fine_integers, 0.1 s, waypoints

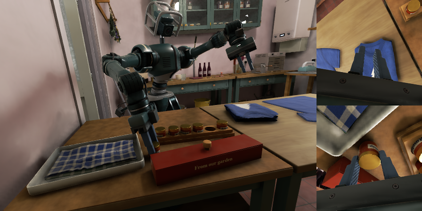R 542 -528 860, 19 14 -97, -61 79 0, 39. L 631 -48 1066, 43 -19 -88, -88 -30 -36, 18. Base. Camera 888 -768 1105, -76 60 -26, 64 77 -8
54200,-52832,86020,-9423,27557,1096,3935,63137,-4835,106576,-23353,17929,-7114,1832,0,0,0

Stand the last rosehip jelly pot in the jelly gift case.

54196,-52831,87305,-9619,27557,989,2948,63142,-4824,106503,-23352,17798,-7135,1832,-3,22,-7
